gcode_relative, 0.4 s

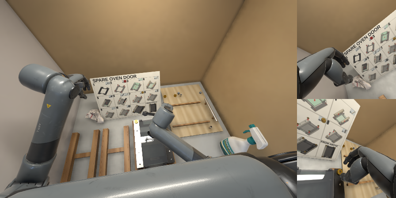R 419 -141 91, 0 0 -100, 87 -50 0, 30, tips 17 23 124, 26 70 125, 6 70 124, -13 40 67. L 499 241 284, 0 0 -100, -100 1 0, 35, tips 17 -21 123, 26 -72 125, 6 -73 125, -13 -40 66. Base. Camera 121 -10 710, 57 -8 -82, -14 -99 0

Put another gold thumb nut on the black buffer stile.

T1 G91 G1 X0.5 Y0.0 Z22.7 A0.0 B0.0 C0.0 S30.0
T2 G91 G1 X0.2 Y0.0 Z23.0 A0.0 B0.0 C0.0 S34.7
